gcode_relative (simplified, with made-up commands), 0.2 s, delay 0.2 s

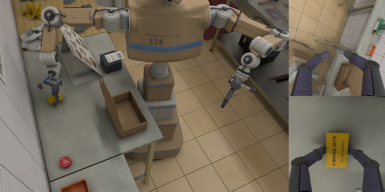R 151 -648 30, 8 -20 -98, -94 -34 0, 41, tips 0 -29 146, 0 29 146. L 428 232 258, 42 -40 -82, 59 -57 58, 30, tips 0 23 146, 0 -23 146. Base. Camera 1036 -272 1189, -59 11 -80, 12 99 5

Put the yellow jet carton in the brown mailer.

T1 G91 G1 X17.8 Y18.0 Z27.9 A2.8 B-3.5 C-1.0 S26.3
T2 G91 G1 X-0.3 Y-0.1 Z0.1 A0.0 B0.0 C0.0 S30.7
